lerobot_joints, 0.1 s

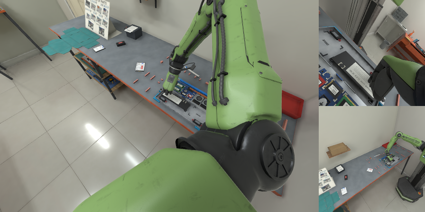R joints -61 143 93 46 30, 430 -318 47, 11 -9 -99, -49 86 -14, 0, tips 21 44 80, 18 48 125, 6 43 75, -10 40 66. Torso joints 651. Base. Camera 108 -35 590, 44 -27 -86, -53 -85 0
{"j1.pos": -61.3, "j2.pos": 143.1, "j3.pos": 92.5, "j4.pos": 45.6, "j5.pos": 29.7, "grip.pos": 0, "thumb_x.pos": 20.8, "thumb_y.pos": 44.1, "thumb_z.pos": 80.5, "index_x.pos": 17.6, "index_y.pos": 47.7, "index_z.pos": 124.5, "middle_x.pos": 5.9, "middle_y.pos": 43.4, "middle_z.pos": 74.7, "ring_x.pos": -9.9, "ring_y.pos": 40.1, "ring_z.pos": 66.2, "t1.pos": 650.5, "forward.pos": 0.0, "left.pos": 0.0, "turn_left.pos": 0.0}

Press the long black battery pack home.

{"j1.pos": -61.2, "j2.pos": 146.0, "j3.pos": 92.6, "j4.pos": 44.6, "j5.pos": 29.0, "grip.pos": 0, "thumb_x.pos": 20.7, "thumb_y.pos": 44.1, "thumb_z.pos": 80.4, "index_x.pos": 17.6, "index_y.pos": 47.5, "index_z.pos": 124.6, "middle_x.pos": 5.9, "middle_y.pos": 43.7, "middle_z.pos": 74.9, "ring_x.pos": -9.5, "ring_y.pos": 40.3, "ring_z.pos": 66.0, "t1.pos": 650.5, "forward.pos": 0.0, "left.pos": 0.0, "turn_left.pos": 0.0}
